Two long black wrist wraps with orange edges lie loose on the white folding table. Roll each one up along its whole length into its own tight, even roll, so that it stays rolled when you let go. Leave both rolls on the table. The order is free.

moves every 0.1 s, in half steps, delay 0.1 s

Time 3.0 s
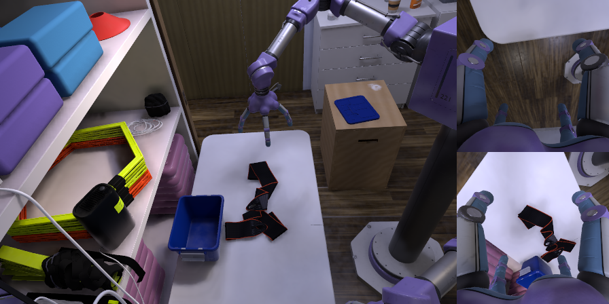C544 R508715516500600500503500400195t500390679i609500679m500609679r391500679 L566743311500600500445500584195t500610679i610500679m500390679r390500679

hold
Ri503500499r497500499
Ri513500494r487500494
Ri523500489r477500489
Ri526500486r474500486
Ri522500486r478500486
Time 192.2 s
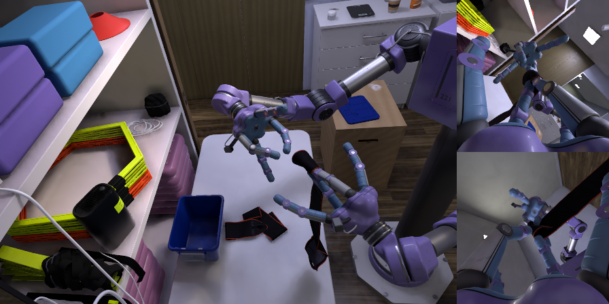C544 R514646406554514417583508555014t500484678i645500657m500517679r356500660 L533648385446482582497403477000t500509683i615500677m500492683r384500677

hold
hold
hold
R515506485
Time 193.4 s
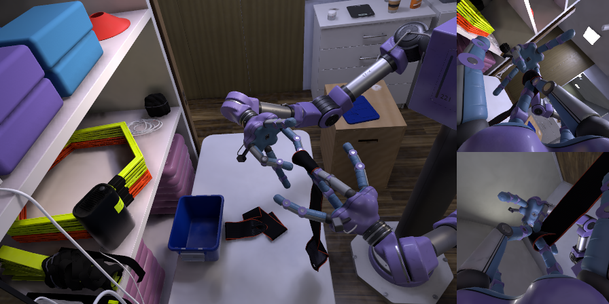C544 R521648397554514417584488553014t500484678i645500657m500517679r356500660 L533648385446482582497403477000t500509683i615500677m500492683r384500677

R500504504550512424500
R502504504552512420500
R504502506552514420500
R506502506552514422500
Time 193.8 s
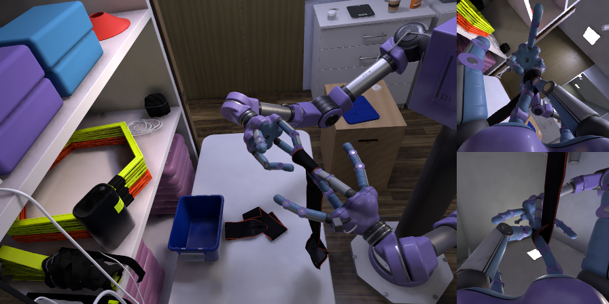C544 R521649397554513417568435534014t500484678i645500657m500517679r356500660 L533648384446482582497403477000t500509683i615500677m500492683r384500677

R507500508552512422500
R508500505550512422500
R509498507550512422500
R511498507550512424500
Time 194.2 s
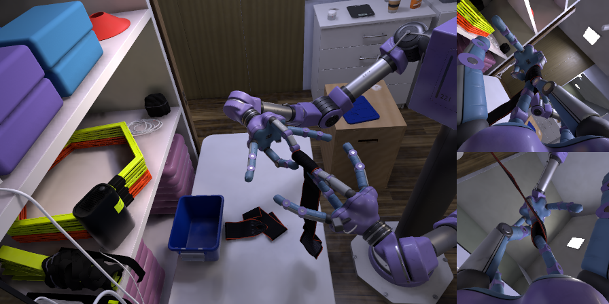C544 R523649399553514417513401492013t500484678i645500657m500517679r356500660 L533648384446482582497403477000t500509683i615500677m500492683r384500677

R511498507546510428500
R508498505541510437500
R506498504529506458500
R502498502513502481500
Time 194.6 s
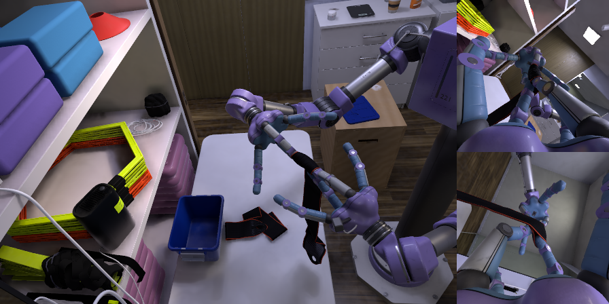C544 R525648400553514417464415463013t500484678i645500657m500517679r356500660 L533648385446482582497403477000t500509683i615500677m500492683r384500677

R500498500
hold
hold
hold
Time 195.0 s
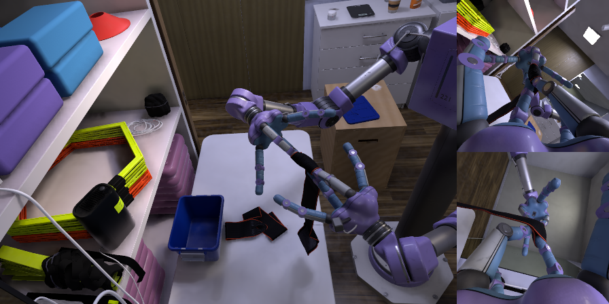C544 R525648400554514417460418460013t500484678i645500657m500517679r356500660 L533648384446482582497403477000t500509683i615500677m500492683r384500677

hold
hold
hold
hold
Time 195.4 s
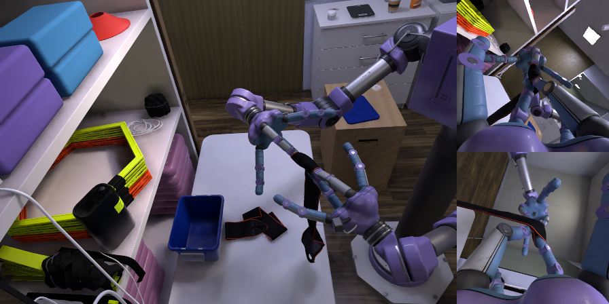C544 R525648400554514417460417460013t500484678i645500657m500517679r356500660 L533648384446482582497403477000t500509683i615500677m500492683r384500677

hold
hold
hold
hold
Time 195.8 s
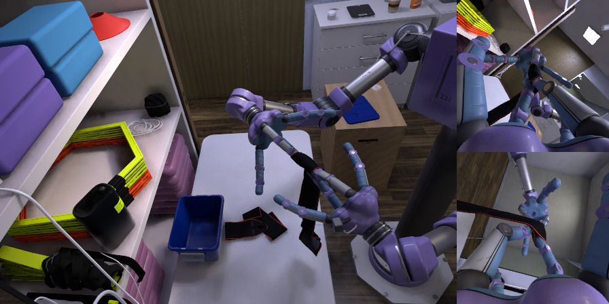C544 R525648400554514417460417460013t500484678i645500657m500517679r356500660 L533648384446482582497403477000t500509683i615500677m500492683r384500677

hold
hold
hold
hold
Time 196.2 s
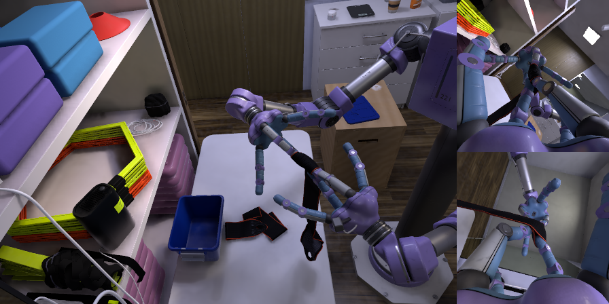C544 R525648400554514417460417460013t500484678i645500657m500517679r356500660 L533648384446482582497403477000t500509683i615500677m500492683r384500677

hold
hold
hold
hold
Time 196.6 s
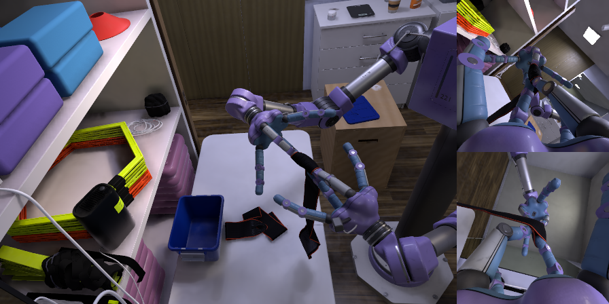C544 R525648400554514417460417460013t500484678i645500657m500517679r356500660 L533648384446482582497403477000t500509683i615500677m500492683r384500677

hold
hold
hold
hold
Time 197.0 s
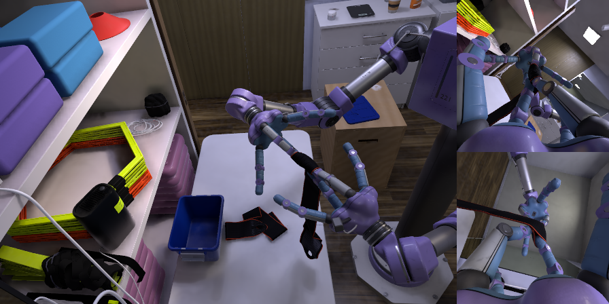C544 R525648400554514417460417460013t500484678i645500657m500517679r356500660 L533648384446482582497403477000t500509683i615500677m500492683r384500677

hold
hold
hold
hold
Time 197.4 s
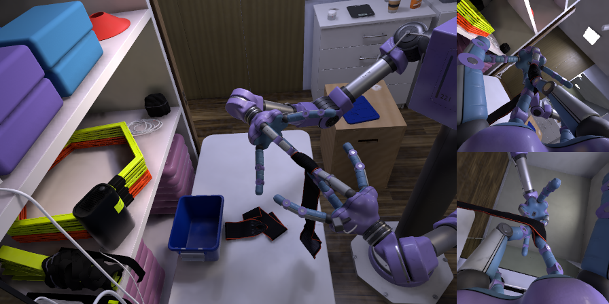C544 R525648400554514417460417460013t500484678i645500657m500517679r356500660 L533648384446482582497403477000t500509683i615500677m500492683r384500677

hold
hold
hold
hold
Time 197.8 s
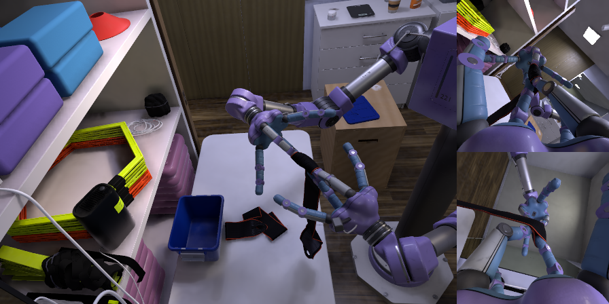C544 R525648400554514417460417460013t500484678i645500657m500517679r356500660 L533648384446482582497403477000t500509683i615500677m500492683r384500677

hold
hold
hold
hold
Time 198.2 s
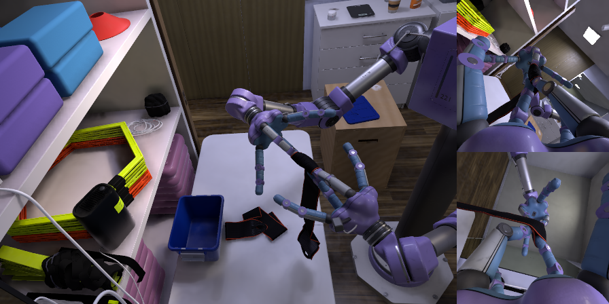C544 R525648400554514417460417460013t500484678i645500657m500517679r356500660 L533648384446482582497403477000t500509683i615500677m500492683r384500677

hold
hold
hold
hold
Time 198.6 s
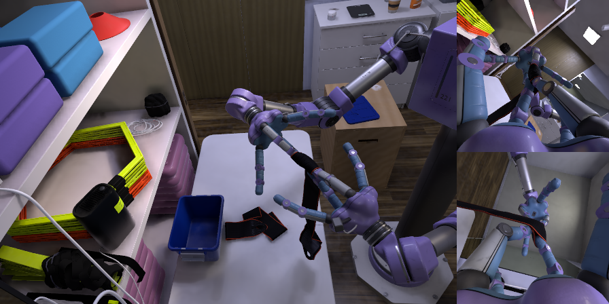C544 R525648400554514417460417460013t500484678i645500657m500517679r356500660 L533648384446482582497403477000t500509683i615500677m500492683r384500677

hold
hold
hold
hold
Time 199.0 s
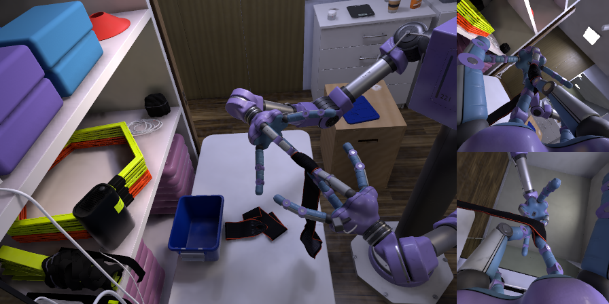C544 R525648400554514417460417460013t500484678i645500657m500517679r356500660 L533648384446482582497403477000t500509683i615500677m500492683r384500677

hold
hold
hold
hold
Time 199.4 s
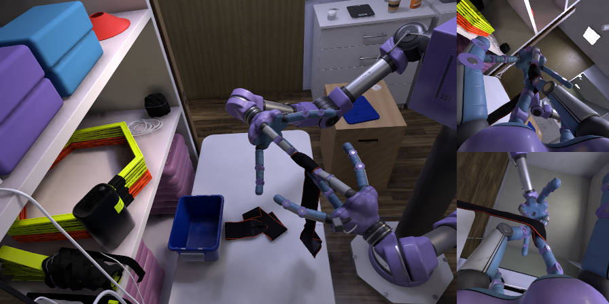C544 R525648400554514417460417460013t500484678i645500657m500517679r356500660 L533648384446482582497403477000t500509683i615500677m500492683r384500677

hold
hold
hold
hold
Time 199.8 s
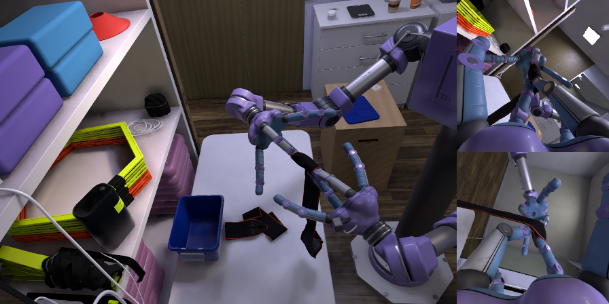C544 R525648400554514417460417460013t500484678i645500657m500517679r356500660 L533648384446482582497403477000t500509683i615500677m500492683r384500677

hold
hold
hold
hold
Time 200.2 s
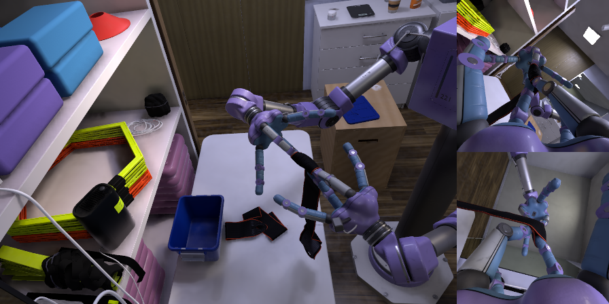C544 R525648400554514417460417460013t500484678i645500657m500517679r356500660 L533648384446482582497403477000t500509683i615500677m500492683r384500677

hold
hold
hold
hold
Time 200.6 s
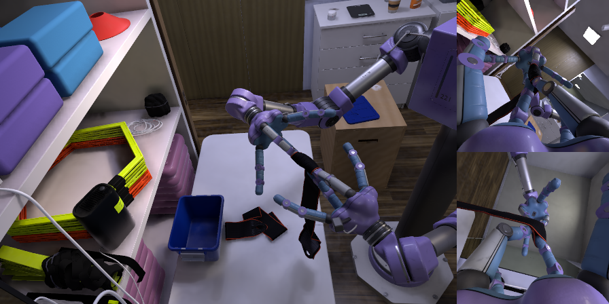C544 R525648400554514417460417460013t500484678i645500657m500517679r356500660 L533648384446482582497403477000t500509683i615500677m500492683r384500677

hold
hold
hold
hold
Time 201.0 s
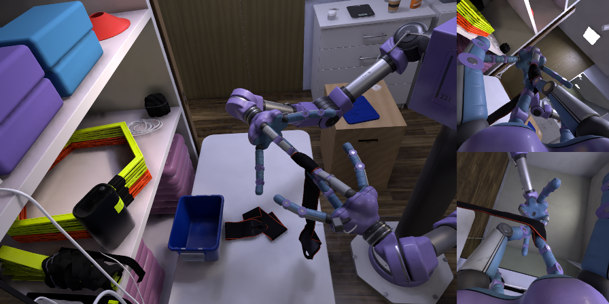C544 R525648400554514417460417460013t500484678i645500657m500517679r356500660 L533648384446482582497403477000t500509683i615500677m500492683r384500677

hold
hold
hold
hold
hold
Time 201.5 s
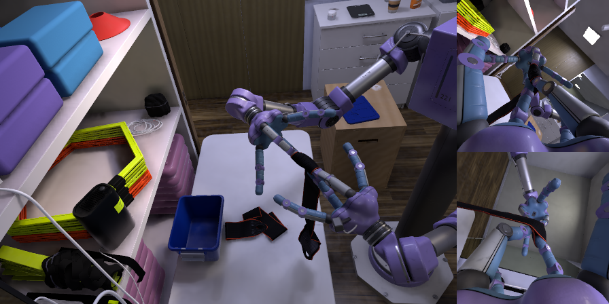C544 R525648400554514417460417460013t500484678i645500657m500517679r356500660 L533648384446482582497403477000t500509683i615500677m500492683r384500677

hold
hold
hold
hold
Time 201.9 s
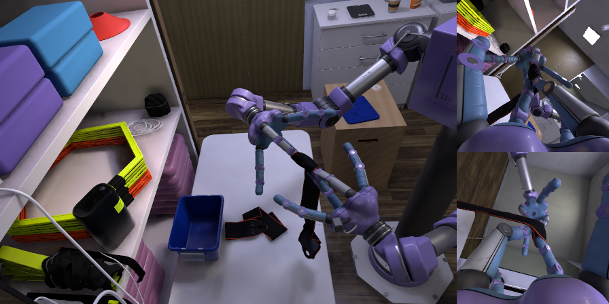C544 R525648400554514417460417460013t500484678i645500657m500517679r356500660 L533648384446482582497403477000t500509683i615500677m500492683r384500677

hold
hold
hold
hold
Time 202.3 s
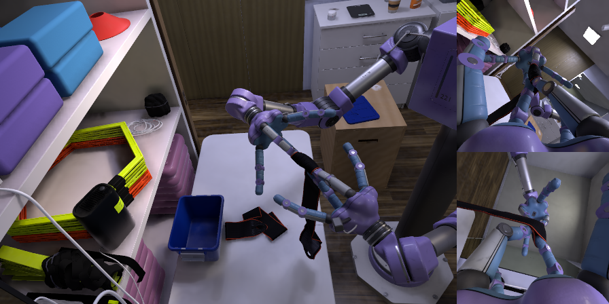C544 R525648400554514417460417460013t500484678i645500657m500517679r356500660 L533648384446482582497403477000t500509683i615500677m500492683r384500677

hold
hold
hold
hold
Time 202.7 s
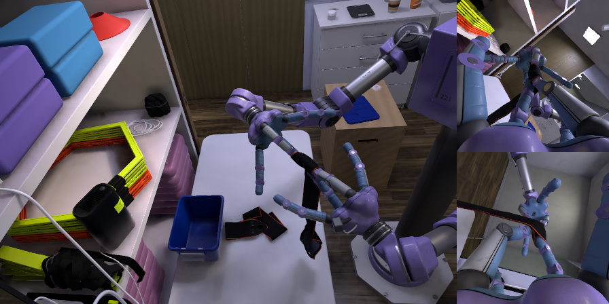C544 R525648400554514417460417460013t500484678i645500657m500517679r356500660 L533648384446482582497403477000t500509683i615500677m500492683r384500677

hold
hold
hold
hold
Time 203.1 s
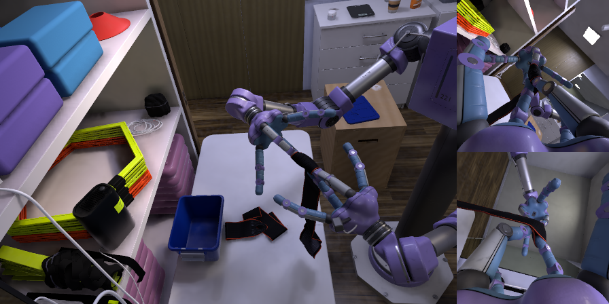C544 R525648400554514417460417460013t500484678i645500657m500517679r356500660 L533648384446482582497403477000t500509683i615500677m500492683r384500677

hold
hold
hold
hold
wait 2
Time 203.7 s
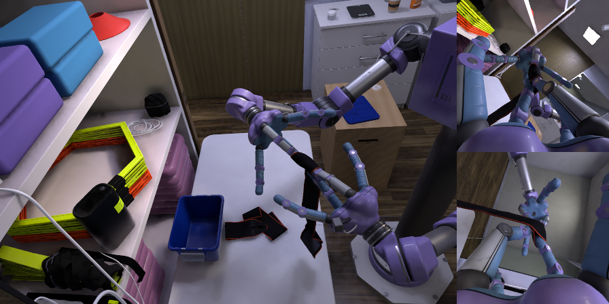C544 R525648400554514417460417460013t500484678i645500657m500517679r356500660 L533648384446482582497403477000t500509683i615500677m500492683r384500677

hold
hold
hold
hold
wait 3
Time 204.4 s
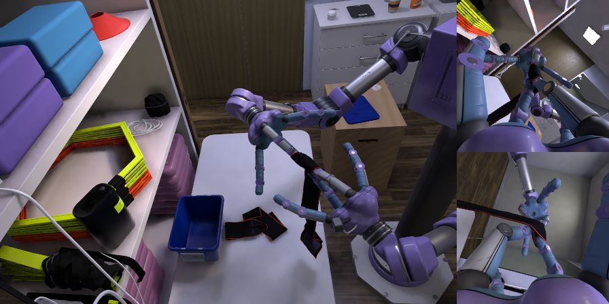C544 R525648400554514417460417460013t500484678i645500657m500517679r356500660 L533648384446482582497403477000t500509683i615500677m500492683r384500677

hold
hold
hold
hold
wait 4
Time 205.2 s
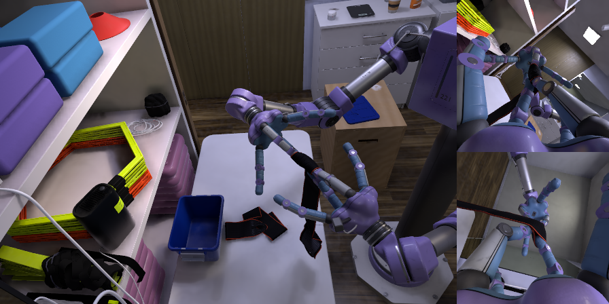C544 R525648400554514417460417460013t500484678i645500657m500517679r356500660 L533648384446482582497403477000t500509683i615500677m500492683r384500677

hold
hold
hold
hold
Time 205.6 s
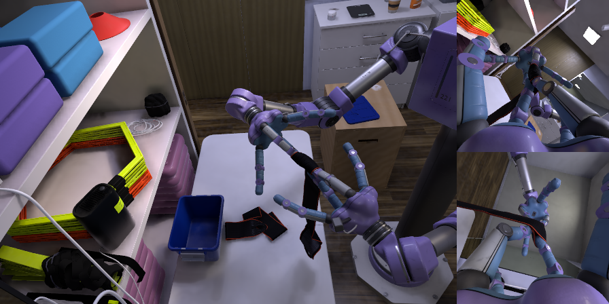C544 R525648400554514417460417460013t500484678i645500657m500517679r356500660 L533648384446482582497403477000t500509683i615500677m500492683r384500677

hold
hold
hold
hold
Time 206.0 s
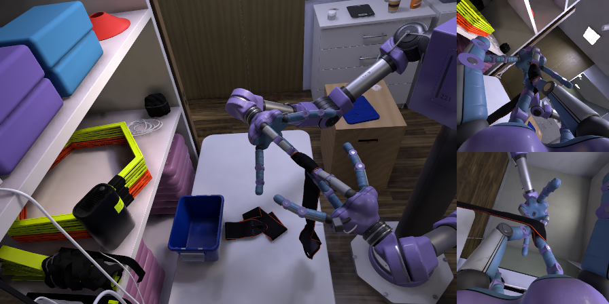C544 R525648400554514417460417460013t500484678i645500657m500517679r356500660 L533648384446482582497403477000t500509683i615500677m500492683r384500677

hold
hold
hold
hold
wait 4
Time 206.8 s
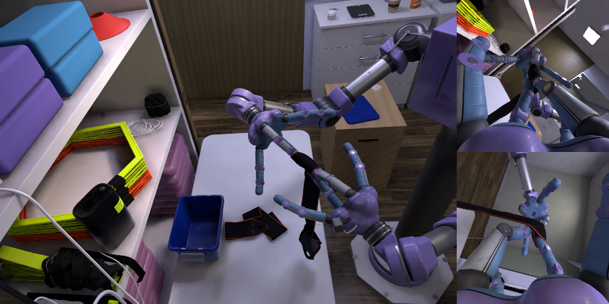C544 R525648400554514417460417460013t500484678i645500657m500517679r356500660 L533648384446482582497403477000t500509683i615500677m500492683r384500677

hold
R498498500t500501501m500498500r498500498
R496496500t500504501m500495500
R496494502
R496494502t500506500m500495500
R494496500t500506500m500495500
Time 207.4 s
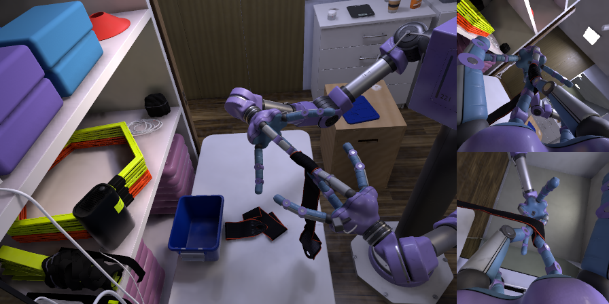C544 R524647400554514417460417460006t500487679i645500657m500513679r357500661 L533648384446482582497403477000t500509683i615500677m500492683r384500677

R494496500t500506500m500495500
Rt500506499m500493501
Rt500508499m500492500
Rt500508499m500491499
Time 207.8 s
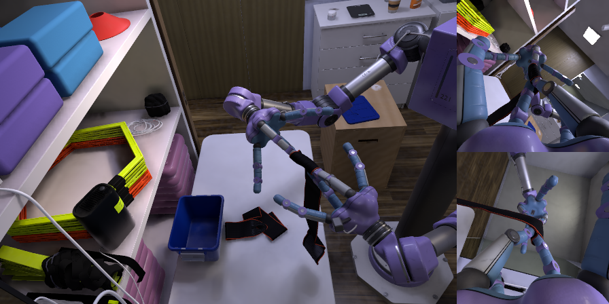C544 R524646401554514417460417460000t500491681i645500657m500510682r357500661 L533648385446482582497403477000t500509683i615500677m500492683r384500677

Rt500509495i499500502m500489495r498500498
Rt500513493i496500504m500482492r501500501
Rt500515492i492500506m500480490r506500505
Ri492500506r508500506
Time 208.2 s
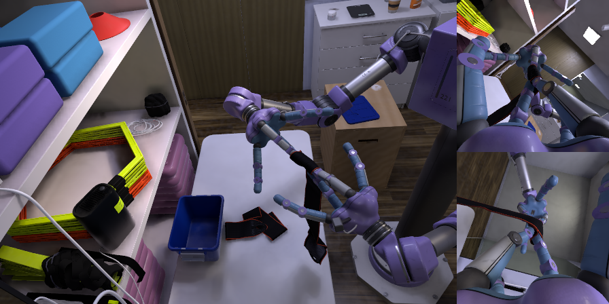C544 R524646401554514417460417460000t500491683i644500660m501509683r359500662 L533648384446482582497403477000t500509683i615500677m500492683r384500677

Ri492500506r509500507
Ri492500506r507500505
Ri492500505r507500504
Ri492500505r504500502
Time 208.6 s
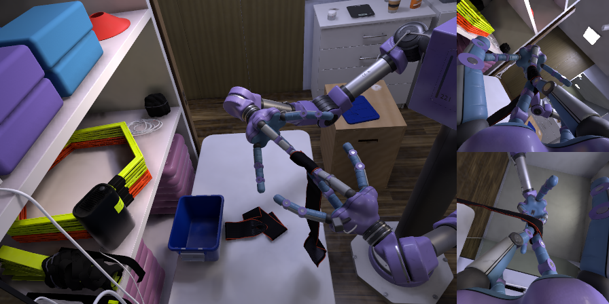C544 R524646401554514417460417460000t500490683i633500667m500508683r368500669 L533648384446482582497403477000t500509683i615500677m500492683r384500677

Ri492500505r504500503
Ri492500505r507500504
Ri491500505r506500503
Ri491500504r499500499
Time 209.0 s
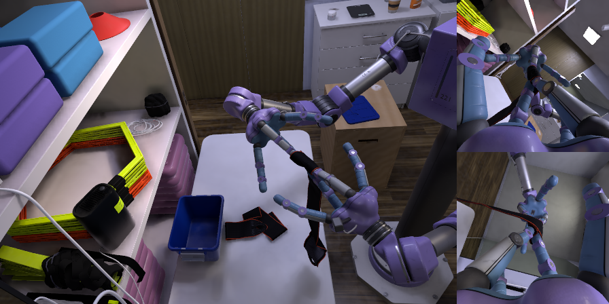C544 R524646401554514417460417460000t500490683i624500673m500508683r375500674 L533648384446482582497403477000t500509683i615500677m500492683r384500677

hold
Ri496500502
hold
hold
